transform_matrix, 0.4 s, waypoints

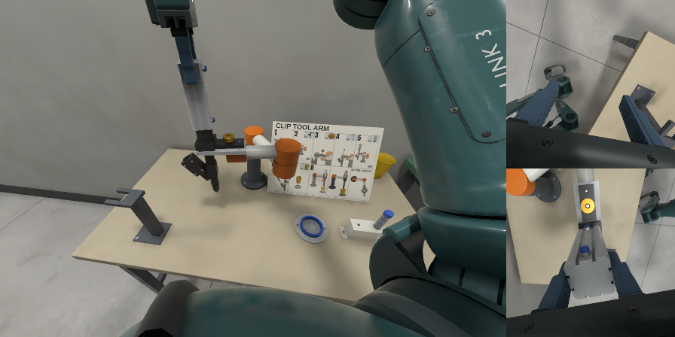R 512 -61 488, 0 0 -100, -98 21 0, 45. L 350 380 295, 0 -1 -100, 94 -33 1, 78. Base. Head -22 41. Camera 108 -32 566, 70 -28 -65, -37 -93 0
right matrix: -0.213 -0.977 0.002 0.512 -0.977 0.213 0.002 -0.061 -0.002 -0.001 -1.000 0.488; gripper: 0.045
left matrix: 0.331 0.944 0.003 0.350 0.944 -0.331 -0.005 0.380 -0.004 0.005 -1.000 0.295; gripper: 0.078
base: 0.000 0.000 0.000
head: -0.383 0.712

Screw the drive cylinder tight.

right matrix: -0.591 -0.807 0.002 0.512 -0.807 0.591 0.002 -0.061 -0.003 -0.001 -1.000 0.488; gripper: 0.070
